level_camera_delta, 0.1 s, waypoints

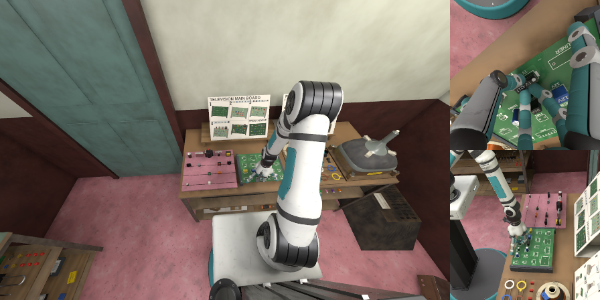R 226 853 443, 0 100 0, -8 0 100, 11, tips 0 -13 146, 90 -29 145, 9 11 146, -8 11 146, -95 -31 143. Base. Camera 909, 0 79 61, 100 0 0

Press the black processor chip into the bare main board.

R500502500500500500500t500499500i500500500m500501500r500501500l499500500 B500500500
